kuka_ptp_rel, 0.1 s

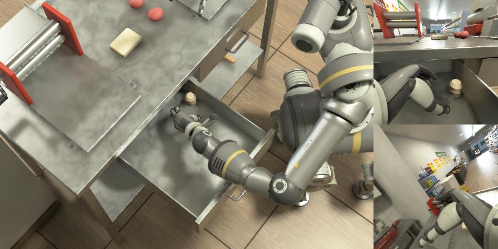R joints 85 39 -33 141 23 -89 126, 613 -90 487, 64 74 -21, 77 -63 12, 81, tips 13 -10 103, 18 89 104, 3 90 105, -11 90 102, -24 88 86. L joints 85 47 -87 94 112 -21 -3, 633 45 71, -24 -62 -75, -86 50 -14, 62, tips 13 -2 105, 18 -77 105, 3 -77 105, -10 -77 102, -23 -75 92. Torso joints 163. Camera 656 847 1704, -1 -42 -91, -99 10 -4

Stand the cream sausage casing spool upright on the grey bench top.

R: PTP_REL {A1 0.13, A2 -0.03, A3 0.02, A4 -0.01, A5 0.05, A6 -0.08, A7 -0.02}
L: PTP_REL {A1 0.45, A2 -2.23, A3 -1.31, A4 -1.62, A5 0.11, A6 0.40, A7 -0.62}
L: GRIP(61.6)
